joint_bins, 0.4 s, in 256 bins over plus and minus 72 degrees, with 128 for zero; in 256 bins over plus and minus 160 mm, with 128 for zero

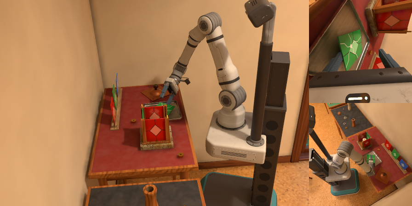R joints 28 18 134 63 68 -60, 433 10 68, 21 82 -53, 13 52 85, 95. Torso joints 417. Base. Camera -48 1533 997, 29 -81 -51, -95 -30 -6

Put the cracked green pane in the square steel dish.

133 126 126 122 132 130 220 128 128 128 128
